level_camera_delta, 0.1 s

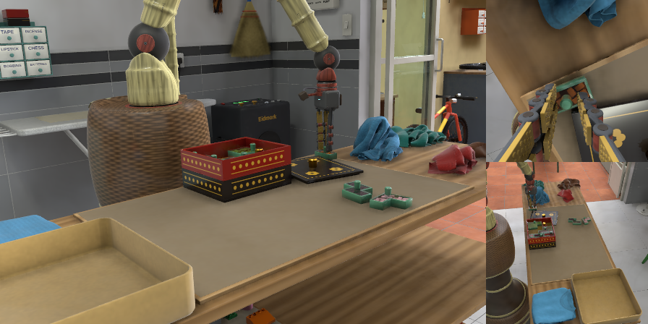R 261 343 1587, -1 100 0, 27 0 -96, 27. Base. Camera 398, -1 24 97, 100 4 0

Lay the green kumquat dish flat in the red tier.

R500500500500500500473
